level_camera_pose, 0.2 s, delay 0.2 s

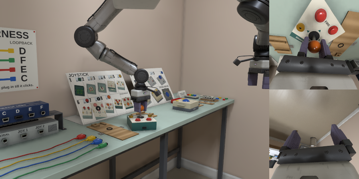R 538 115 938, 0 100 0, -5 0 100, 94. L 33 271 1109, 0 100 0, -72 0 -70, 33. Base. Camera 362, 0 15 99, 100 -1 0
R634529484500600500495500600094 L508568527500600500428500430033 B500500500

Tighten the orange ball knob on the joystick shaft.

R634529485 L509568527500600500418500443027
